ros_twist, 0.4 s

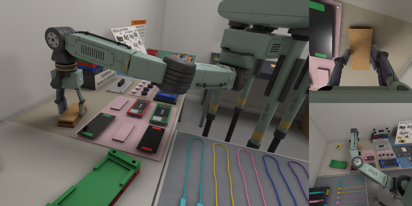R 843 -161 36, 0 0 -100, 86 -50 0, 55. Base. Camera 867 466 381, -45 -76 -46, -88 47 9

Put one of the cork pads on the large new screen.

twist: {linear: {x: -0.053, y: -0.009, z: 0.166}, angular: {x: 0.00, y: 0.00, z: -0.02}}
gripper: {position: 0.052}
cmd_vel: {linear: {x: 0.000, y: 0.000}, angular: {z: 0.000}}
